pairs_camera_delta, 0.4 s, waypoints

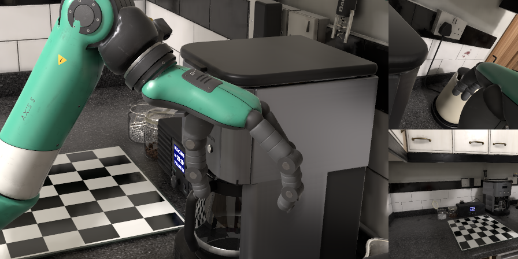R 59 69 780, 23 91 35, 85 -1 -53, 99, tips 22 -1 153, 30 118 155, 6 119 155. Camera 569, 2 -94 -34

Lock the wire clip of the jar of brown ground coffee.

position x=-89 y=+12 z=+42 rotation rx=-8.7 ry=+2.2 rz=-1.1 grip=-13 thumb thumb_x=+0 thumb_y=+4 thumb_z=+0 index index_x=+0 index_y=-4 index_z=+0 middle middle_x=+0 middle_y=-3 middle_z=+0
